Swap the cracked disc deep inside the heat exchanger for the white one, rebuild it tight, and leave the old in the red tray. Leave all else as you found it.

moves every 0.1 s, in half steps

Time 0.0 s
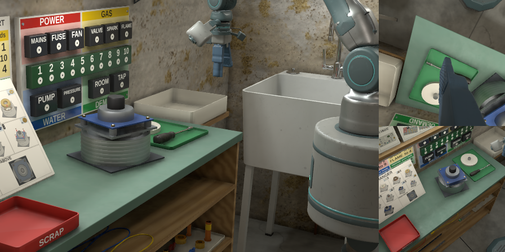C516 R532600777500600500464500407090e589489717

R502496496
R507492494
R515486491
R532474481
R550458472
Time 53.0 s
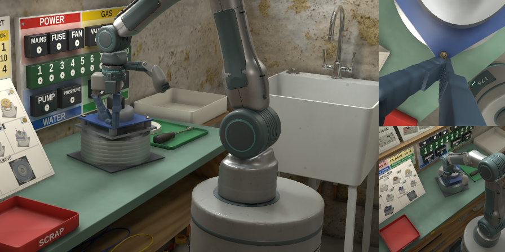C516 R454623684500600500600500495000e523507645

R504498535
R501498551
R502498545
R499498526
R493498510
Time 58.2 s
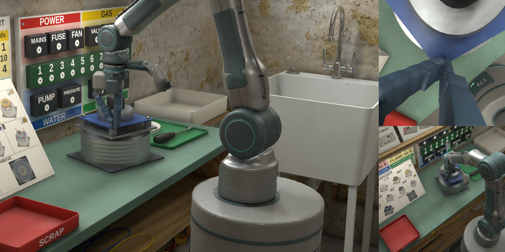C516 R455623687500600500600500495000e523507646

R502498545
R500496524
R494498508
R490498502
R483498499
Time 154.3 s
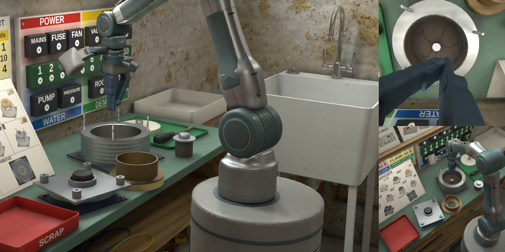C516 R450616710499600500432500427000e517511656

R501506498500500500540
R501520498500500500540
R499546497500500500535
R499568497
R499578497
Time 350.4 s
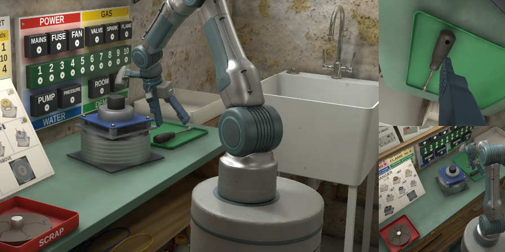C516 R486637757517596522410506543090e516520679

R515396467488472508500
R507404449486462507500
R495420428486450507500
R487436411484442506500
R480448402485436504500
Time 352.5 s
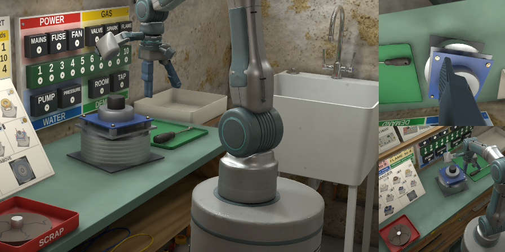C516 R478605710500600500422500438090e536504644

done
